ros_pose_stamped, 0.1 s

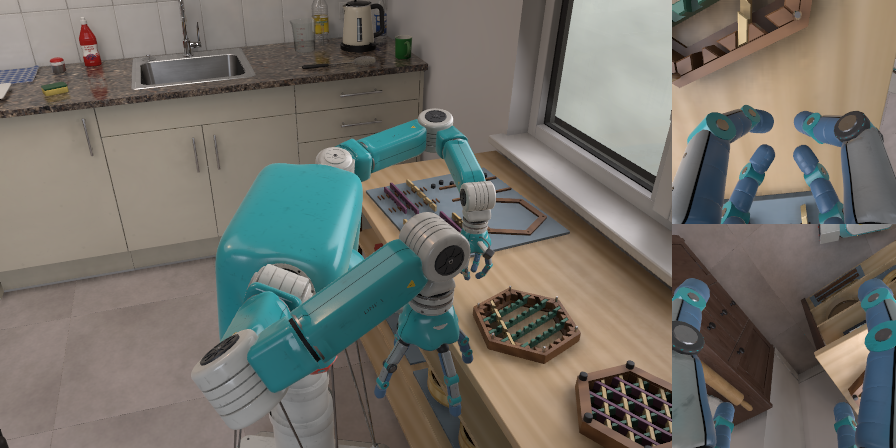R 303 -445 345, 0 0 -100, 83 56 0, 126, tips 0 -73 123, 72 0 123, 0 72 123, -72 0 123. L 411 203 76, 1 -2 -100, -42 -91 1, 25, tips 0 19 123, 20 0 123, 0 -19 123, -20 0 123. Base. Camera 292 -1094 974, -14 85 -51, 99 15 -3
right_pose: {position: {x: 0.3032, y: -0.4449, z: 0.3453}, orientation: {x: -0.467, y: -0.884, z: 0.001, w: 0.001}}
right_gripper: {position: 0.1261}
right_thumb: {thumb_x: 0.0000, thumb_y: -0.0726, thumb_z: 0.1232}
right_index: {index_x: 0.0724, index_y: 0.0000, index_z: 0.1233}
right_middle: {middle_x: 0.0000, middle_y: 0.0724, middle_z: 0.1233}
right_ring: {ring_x: -0.0724, ring_y: 0.0000, ring_z: 0.1233}
left_pose: {position: {x: 0.4108, y: 0.2025, z: 0.0756}, orientation: {x: 0.977, y: -0.215, z: 0.005, w: 0.008}}
left_gripper: {position: 0.0255}
left_thumb: {thumb_x: 0.0000, thumb_y: 0.0195, thumb_z: 0.1231}
left_index: {index_x: 0.0197, index_y: 0.0000, index_z: 0.1230}
left_middle: {middle_x: 0.0000, middle_y: -0.0194, middle_z: 0.1231}
left_ring: {ring_x: -0.0198, ring_y: 0.0000, ring_z: 0.1228}
base: {forward: 0.0000, left: 0.0000, turn_left: 0.000}

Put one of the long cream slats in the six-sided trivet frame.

right_pose: {position: {x: 0.3031, y: -0.4452, z: 0.3443}, orientation: {x: -0.467, y: -0.884, z: 0.001, w: 0.001}}
right_thumb: {thumb_x: 0.0000, thumb_y: -0.0725, thumb_z: 0.1232}
right_middle: {middle_x: 0.0000, middle_y: 0.0723, middle_z: 0.1233}
left_pose: {position: {x: 0.3765, y: 0.2615, z: 0.0743}, orientation: {x: 0.980, y: -0.198, z: 0.003, w: 0.007}}
left_gripper: {position: 0.0260}
left_thumb: {thumb_x: 0.0000, thumb_y: 0.0194, thumb_z: 0.1230}
left_index: {index_x: 0.0201, index_y: 0.0000, index_z: 0.1233}
left_middle: {middle_x: 0.0000, middle_y: -0.0196, middle_z: 0.1231}
left_ring: {ring_x: -0.0201, ring_y: 0.0000, ring_z: 0.1230}
